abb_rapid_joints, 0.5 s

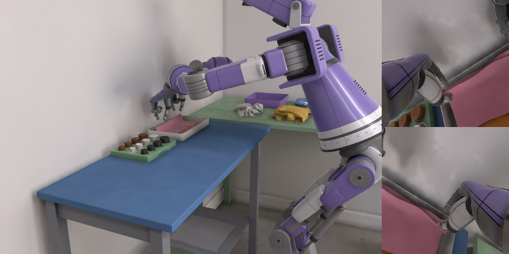R joints 99 21 -73 66 45 -63 43, 693 -84 87, 0 0 -100, 100 7 0, 10, tips 15 29 124, 15 65 125, 7 43 74, -10 40 66. L joints 100 25 -78 76 42 -69 60, 666 91 85, 0 0 -100, -100 -8 0, 10, tips 15 -29 124, 15 -65 125, 7 -43 74, -10 -40 66. Torso joints 409. Base. Camera -249 1374 484, 49 -83 -27, -86 -50 -2
T_ROB_R: MoveAbsJ [99.0,21.2,-72.6,66.2,45.4,-63.4,43.2], vmax, fine, tool0;
T_ROB_R: g_MoveTo 10.2;
T_ROB_R: Set_thumb [14.9,29.0,124.1];
T_ROB_R: Set_index [15.3,65.0,125.4];
T_ROB_R: Set_middle [6.6,43.4,73.8];
T_ROB_R: Set_ring [-10.2,40.1,66.4];
T_ROB_L: MoveAbsJ [100.0,25.1,-77.9,76.2,42.0,-69.2,59.7], vmax, fine, tool0;
T_ROB_L: g_MoveTo 9.9;
T_ROB_L: Set_thumb [14.8,-29.3,124.1];
T_ROB_L: Set_index [15.1,-65.3,125.2];
T_ROB_L: Set_middle [6.7,-43.2,73.6];
T_ROB_L: Set_ring [-9.8,-40.0,66.1];
Set_torso [409.5];
Set_base [0.0,0.0,0.0];

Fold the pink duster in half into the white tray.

T_ROB_R: MoveAbsJ [99.6,22.0,-72.2,68.3,45.7,-65.1,43.6], vmax, fine, tool0;
T_ROB_R: g_MoveTo 10.1;
T_ROB_R: Set_thumb [14.9,28.8,124.2];
T_ROB_R: Set_index [15.2,64.6,125.4];
T_ROB_R: Set_middle [6.5,43.5,73.2];
T_ROB_R: Set_ring [-10.3,40.5,65.9];
T_ROB_L: MoveAbsJ [100.7,25.8,-77.3,78.3,42.6,-71.1,59.8], vmax, fine, tool0;
T_ROB_L: g_MoveTo 10.5;
T_ROB_L: Set_thumb [14.6,-28.4,124.5];
T_ROB_L: Set_index [14.9,-64.6,125.0];
T_ROB_L: Set_middle [6.6,-43.3,73.8];
T_ROB_L: Set_ring [-9.9,-40.3,65.9];
